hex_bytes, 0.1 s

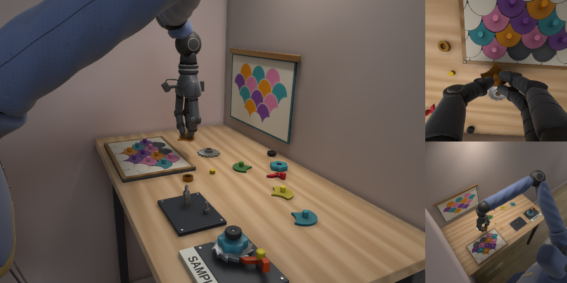R -70 300 1009, 0 100 -1, -43 1 90, 6, tips 0 -15 176, 15 14 178, -15 13 177. Base. Camera 395, 1 32 95, 100 -2 0

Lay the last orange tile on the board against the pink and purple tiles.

88693E80C7EE7FC837FC4800800800800800800800800800800800800
